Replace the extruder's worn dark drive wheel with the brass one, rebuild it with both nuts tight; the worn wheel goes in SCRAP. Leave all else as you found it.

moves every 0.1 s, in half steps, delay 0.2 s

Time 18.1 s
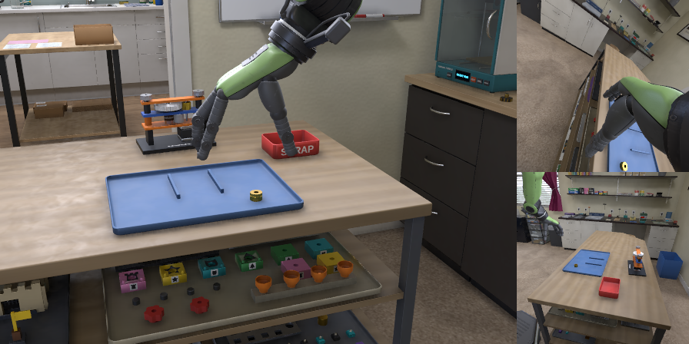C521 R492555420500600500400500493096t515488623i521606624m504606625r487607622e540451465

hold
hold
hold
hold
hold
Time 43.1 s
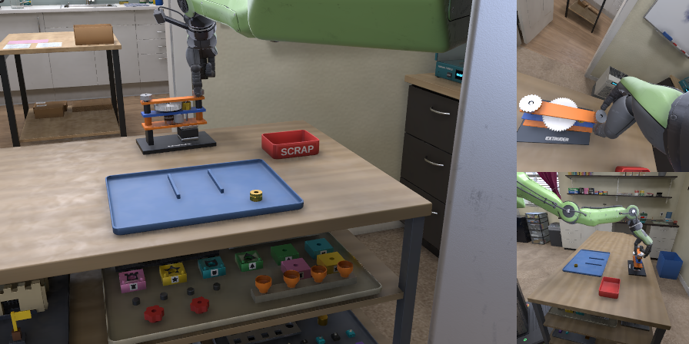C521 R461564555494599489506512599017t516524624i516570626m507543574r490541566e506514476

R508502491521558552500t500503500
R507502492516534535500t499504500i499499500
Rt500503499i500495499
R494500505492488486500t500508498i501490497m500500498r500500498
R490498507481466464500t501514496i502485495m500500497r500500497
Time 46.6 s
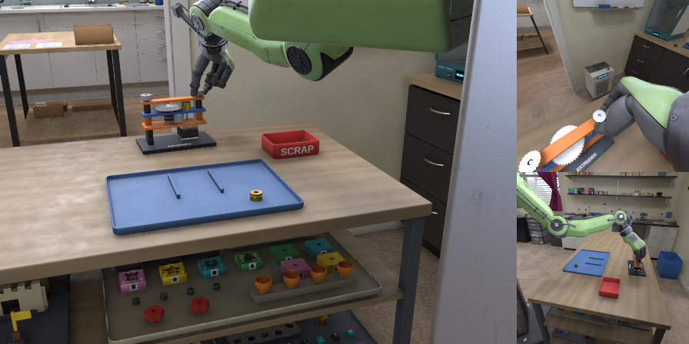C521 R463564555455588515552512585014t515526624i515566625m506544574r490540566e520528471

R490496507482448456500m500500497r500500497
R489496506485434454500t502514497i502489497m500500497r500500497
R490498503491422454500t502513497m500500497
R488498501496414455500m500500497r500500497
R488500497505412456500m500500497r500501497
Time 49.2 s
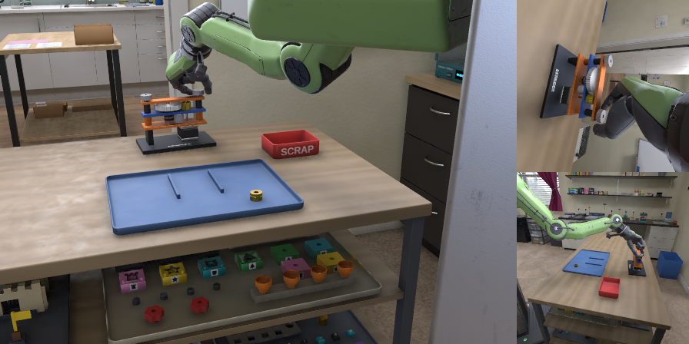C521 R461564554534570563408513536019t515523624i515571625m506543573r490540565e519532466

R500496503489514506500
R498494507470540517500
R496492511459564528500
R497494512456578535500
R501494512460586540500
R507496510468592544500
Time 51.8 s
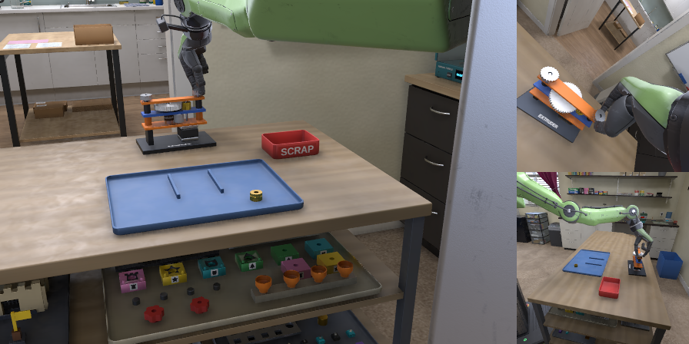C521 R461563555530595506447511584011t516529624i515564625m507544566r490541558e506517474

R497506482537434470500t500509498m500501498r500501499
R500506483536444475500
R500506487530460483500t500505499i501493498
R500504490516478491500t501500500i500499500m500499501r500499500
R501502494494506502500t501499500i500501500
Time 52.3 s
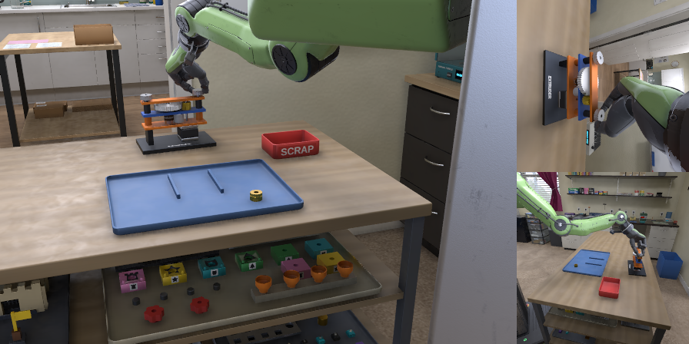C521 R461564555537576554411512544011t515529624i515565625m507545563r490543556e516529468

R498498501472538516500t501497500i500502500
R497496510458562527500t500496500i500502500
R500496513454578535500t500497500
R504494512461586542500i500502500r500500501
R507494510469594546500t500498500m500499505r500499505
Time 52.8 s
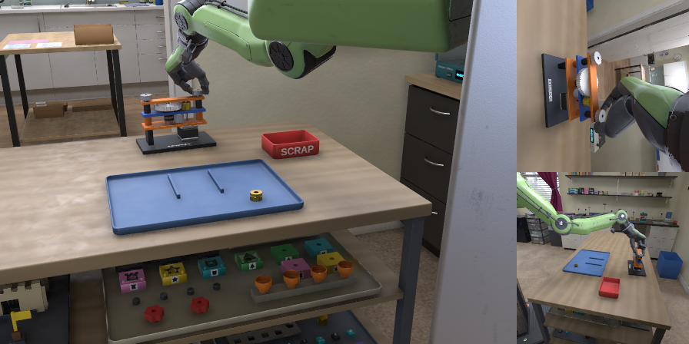C521 R461564555538587531423511563016t515525624i515569626m507544564r490542556e508521472

R510496507478598547500i501502500m500499507r500499505
R512496506487600550500m500499507r500499506
R511500502497600550500t500503501i500494500m499501506r500499506
R512500499506594551500
R511502494514582552500t500504501i500494500
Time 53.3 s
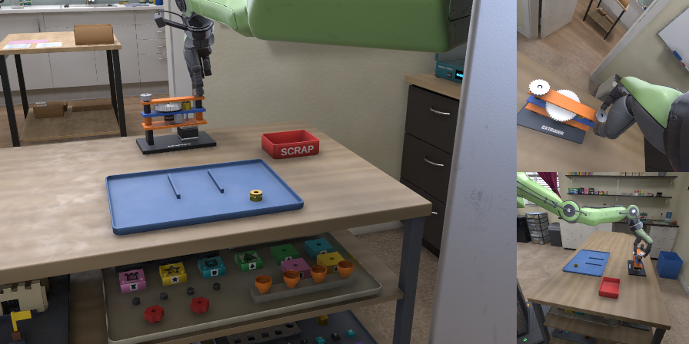C521 R461564555506599489488511599019t515523624i515571626m507543570r490541561e506513476

R510504493521568554500t500505500i500496500m500500501
R508504491518546544500t500504499i501494499
R504500495511522524500t501509497i501489496m500500498r500501498
R497500502499498498500t501513496i502486495m500500497r500500497
R492498506485478474500m500500497r500500497
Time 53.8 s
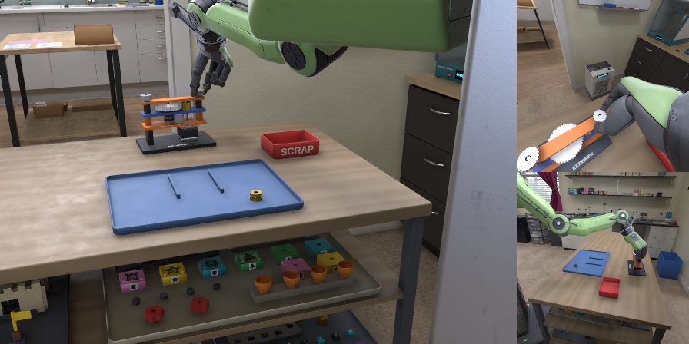C521 R462564555458590513550511586012t515527625i515565626m506543574r490540566e519527471

R489494506482458459500t502515496m500500497r500500497
R488496507482440453500m500500497r500500497
R488496504488426454500i502487496m500500497
R488496501494416455500m500500497r500501497
R486498498501410454500
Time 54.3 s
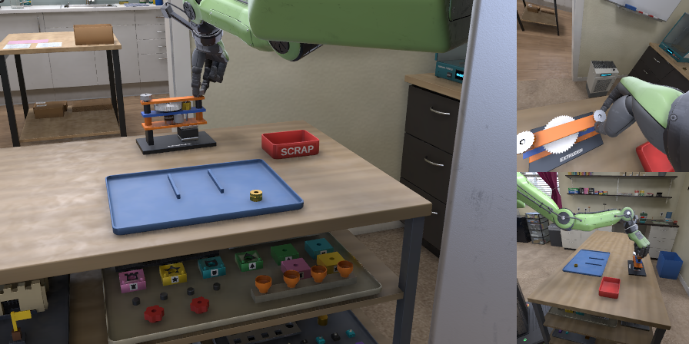C521 R462564555483598492523511597011t515528624i515563625m506544569r490540561e509517476

R486500495508408457500m500500497r500501497
R488500491515410456500
R490502487523412458500t501512497m500500497r500501498
R491502484530416460500
R494504482535424464500
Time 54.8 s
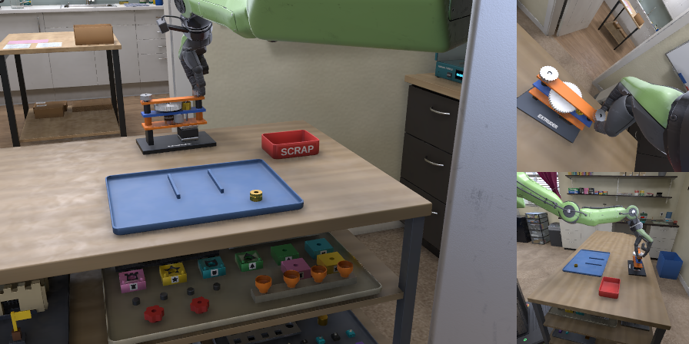C521 R461564555526597501454511588010t515529624i515564625m506544565r490542557e505514475

R497506482537432470500m500501499r500501499
R500506483536444475500
R499504486530458483500t501506498i501492498
R499502488516478491500t500499500i500499500m500499501r500499501
R498502491505492496500t500498500i500501500
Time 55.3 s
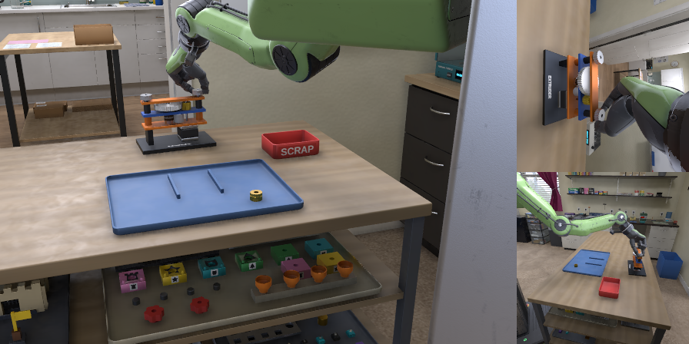C521 R461564555536576554411511545010t515530624i515565625m506545563r490543556e516530468

Rt500497500i500502500
Rt500496500i500503499
R502500499500500500500t500496500i500504499m500500502r500499502
Ri500503500m500500506r500499505
Rt500498500m500500506r500498506
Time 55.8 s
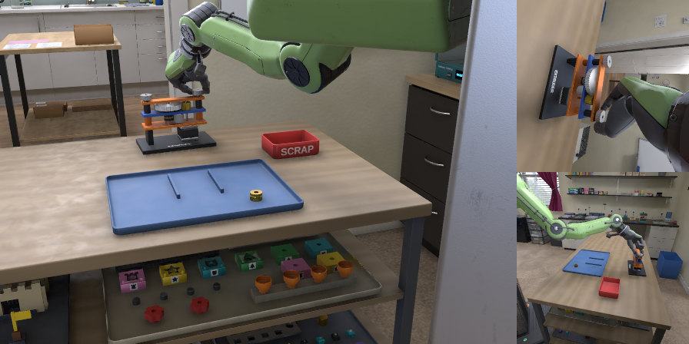C521 R461564554534570563408512536016t515525624i515569625m506544564r490542557e519532466

R500498503489514506500m500500506r500499506
R499496508469540516500m500500502r500500504
R497494512458562527500m500500502r500500503
R497494512456576535500t500499501m500500502
R503494510460586540500
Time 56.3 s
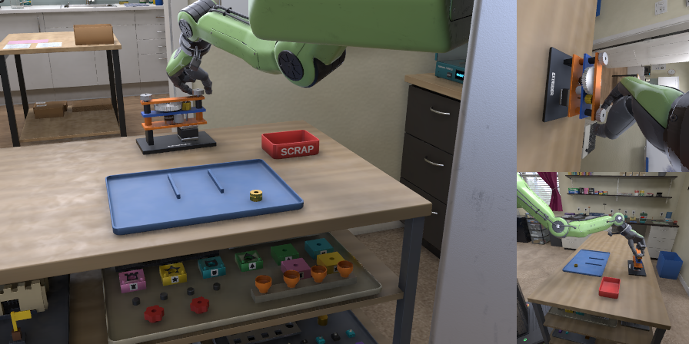C521 R461564554538578550413512548020t515523624i515572626m507543571r490540564e515529469

R507494510468594544500m500500502
R510496507479598548500
R512498506487600550500
R512498503497600550500t500506500i500494500
R510500497506594551500
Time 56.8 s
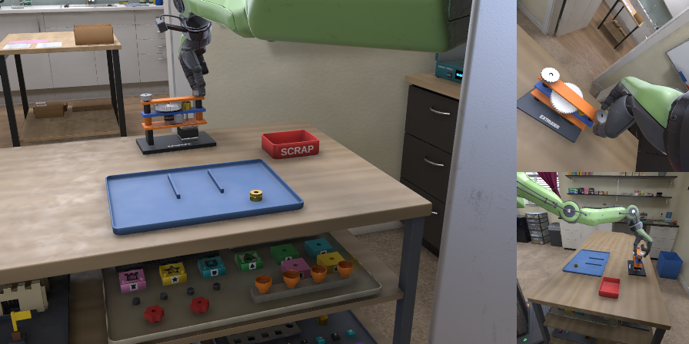C521 R461564555511599491479512597021t515522625i515572626m507543574r490540566e506513476

R510502493514584552500t500506500i500494500
R510502493521568554500t500503499i500497499
R510502493519546546500t501508498i501493498m500500499r500500499
R505502496511522524500t502513496i502488496m500500497r500500497
R497500502499498498500t502515496i502487497
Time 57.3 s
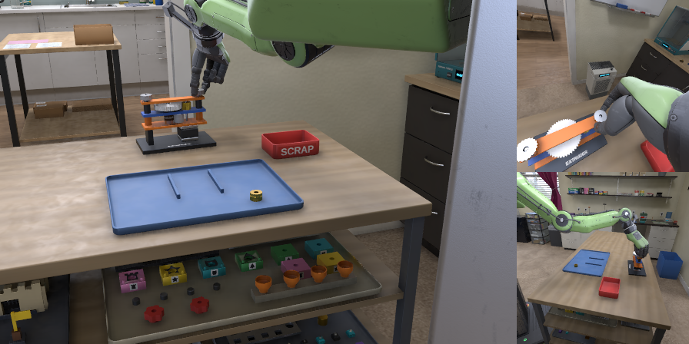C521 R462564555460591511548511587012t514527625i515566625m507543574r490540566e520528471

R492498506485478474500t502515496m500500497r500500497
R489496508479458458500m500500497r500500497
R489496508482440453500m500500497
R489498506488426454500t503515496m500500497r500500497
R487498502492416453500
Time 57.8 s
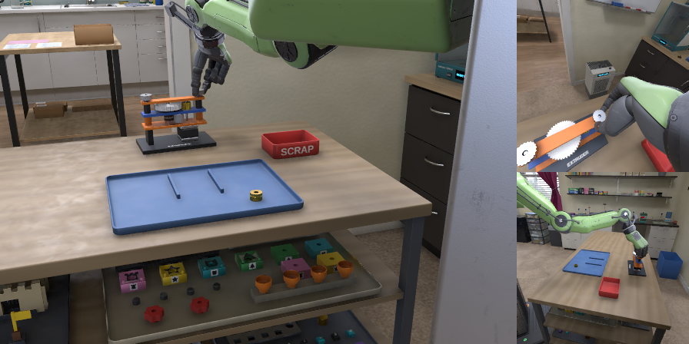C521 R462564555474597498535511593010t514528624i515563625m507543569r490540561e511519475

R487500500499410456500m500500497r500501497
R486500495508408457500
R488502491515410456500
R490504487523412458500i502488496m500501498r500501499
R492504486530418460500
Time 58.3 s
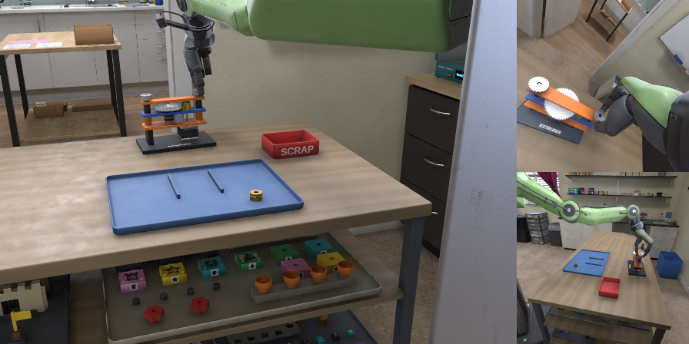C521 R462563555518598494468511594010t515529624i515564625m507543565r490541557e505513476

R495504484535424464500
R496506485537434470500t501512497i502486496m500501499r500501499
R498506484536444475500
R499506486530460483500t500506498i501493498
R500504490516478491500t500500499i500499500m500499501r500499501
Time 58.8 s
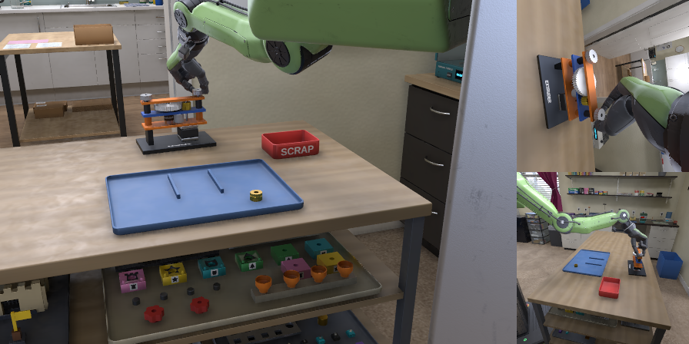C521 R461564555538581545415511552010t516530624i515565625m507545563r490542556e513527470

R499500496494506502500t500498500i500501500
R497498502471538514500t500497500i500502500
R496496508458564527500t500496500i500503499
R498494511455578536500t500495500i500504499m500500502r500500502
R504494512461586542500t500496500i500503500m500500506r500499505
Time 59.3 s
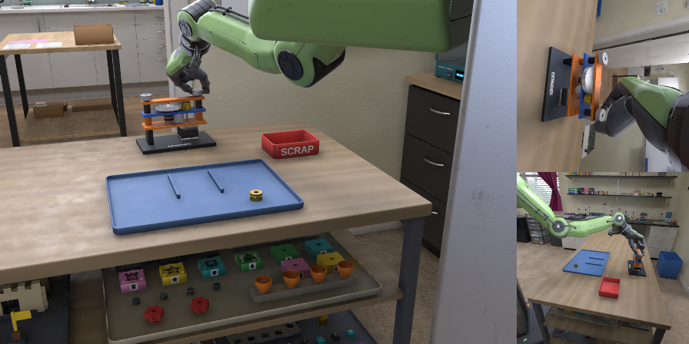C521 R461564554538581544415512552014t515528624i515569626m507544564r490542557e511525470

R508494511468594544500r500499505
R510496507476598548500t500498500m499500506r500499506
R511498504487600550500m499500505
R511500502497600550500t500504501i500495500m499500504r500500504
R512500499506594551500t500504501r500500502
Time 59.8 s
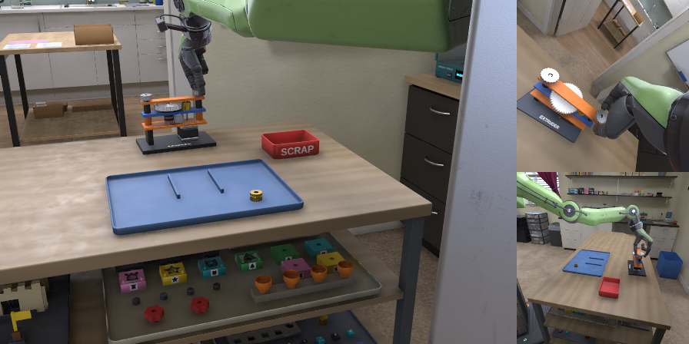C521 R461564555511599490479512597020t515523624i515572625m506544571r490540563e506513476

R511502494514582552500i500494500
R511504492521568554500t500505500i500494500m500500501
R510502493518546544500t501504499i501496499
R505500496511522524500t501509498i501492498m500500498r500500498
R497500502499498498500t502514496i502489496m500500497r500500497
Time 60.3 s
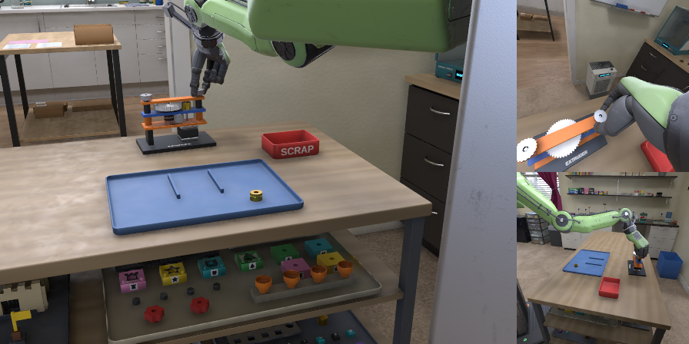C521 R462564555460591510548511587013t515527625i515566626m506543574r490540566e519527471

R492498506485478474500t502516496i502488497m500500497
R489496508480458460500m500500497r500500497
R489496508482440453500m500500497r500500497
R489498506488426454500m500500497
R487498502494416455500m500500497r500500497
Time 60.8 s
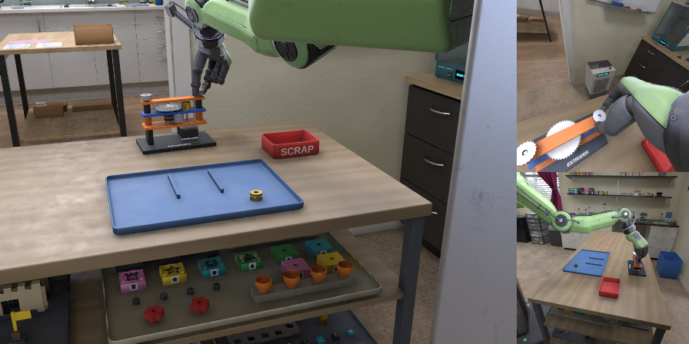C521 R462564555470595501539511591011t514528624i516563625m506544571r490540563e514522474

R487500500499412456500
R486500495508410457500i501488496m500500497r500501497
R488502491515410456500
R492504489523412458500m500500497r500501498
R492504486530416460500
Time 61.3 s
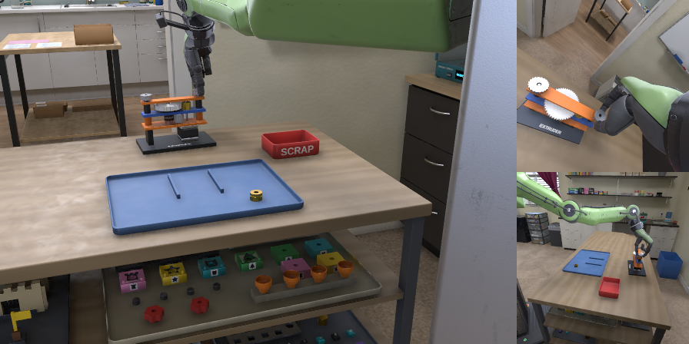C521 R462563555522597497461511591010t515529624i515564625m506544566r490541558e505514475

R495504484535424464500
R498506484537434470500m500501499r500501499
R499506486536444475500
R500506487530460483500t501506498i501493498
R500504490516478491500t500499500i500499500m500499501r500499501
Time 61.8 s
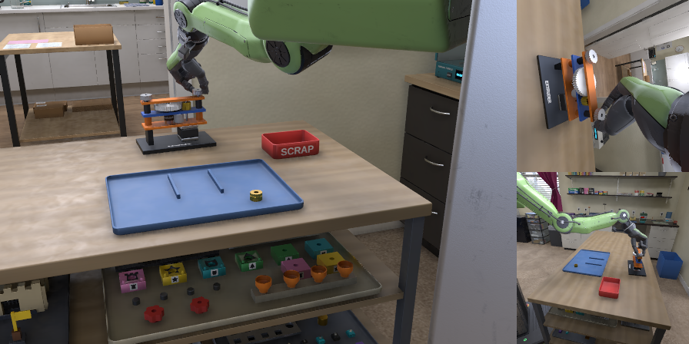C521 R461564555538581545415511552009t515530624i515566625m506544563r490542556e514527469

R500502493505492496500t500498500i500501500
Rt500497500i500502500
Rt500496500i500503500
Rt500494500i500504500m500500502r500500502
R500500500m500500506r500499505
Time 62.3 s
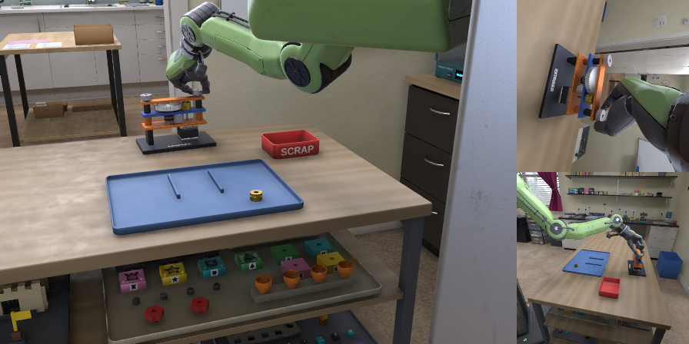C521 R461564554534570563408512536014t515528624i515569626m506544564r490541557e519532466

Ri500501500m500500506r500499506
R500498503488518507500m500500506r500499506
R499494508466548521500m500500505r500500504
R497492512454570532500m500500502
R497492512455580536500m500500502r500500501
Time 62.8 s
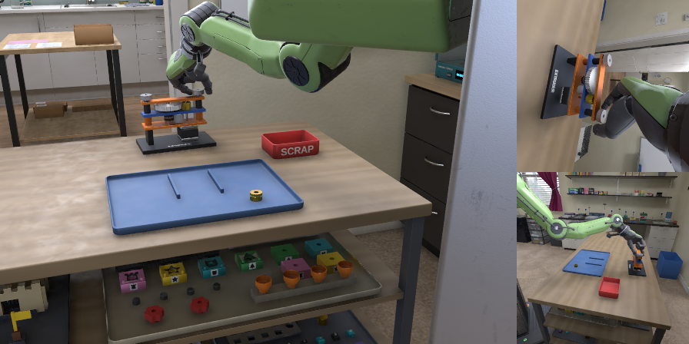C521 R461564554536573558409512540020t515522624i515572626m506543570r490540563e518531467

R503494510463584540500r500500501
R507494510471592544500
R510496507480596547500m500501501
R511498504490598547500
R511500502499596548500t500505500i500494500
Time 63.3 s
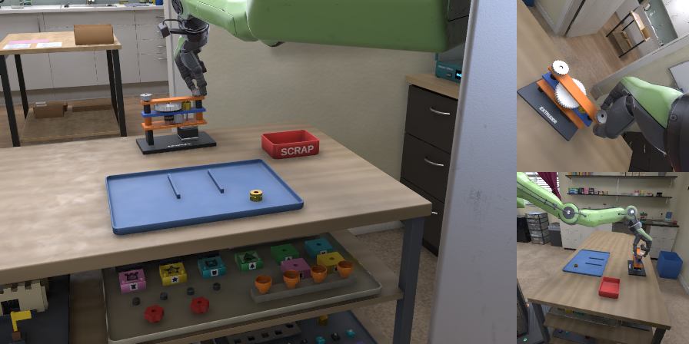C521 R461563555520598495465512593020t515522624i515572626m506543573r490540566e505513476

R512500499504592549500
R511502494513580550500i500494500
R510504493521566552500t500504500i501495500
R508502491520544543500t500502499i500496499
R504500495511522524500t501507498i501492497m500500499r500500498
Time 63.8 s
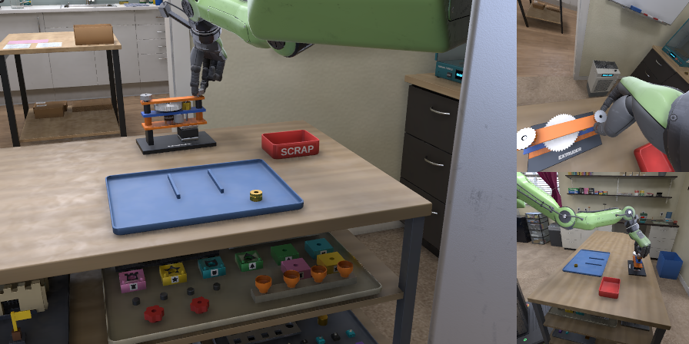C521 R462564555468595503541511591014t515526624i515566626m506544574r490540566e516525472

R497500502499498498500t501512497i502488496m500500497r500500497
R492498506486478475500t501514496i502487496
R489496506480458460500t502514496i502489497m500500497r500500497
R488498507482442456500m500500497r500500497
R489498506486428455500t503513497i502488497m500500497
